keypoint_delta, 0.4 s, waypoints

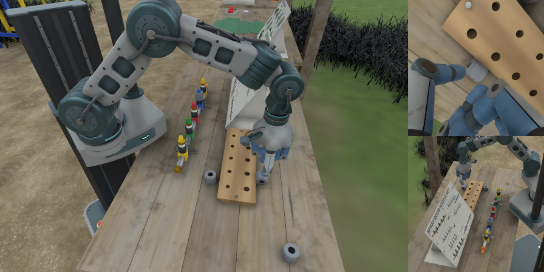R 172 504 466, 0 100 0, 21 0 98, 47, tips 0 -33 158, -24 0 99, 0 33 157, 10 0 137. Base. Camera 588, -1 65 76, 100 2 0

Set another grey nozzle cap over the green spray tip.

R499529499501500505500500496t500500500i500500500m500500501r504500497 B500500500
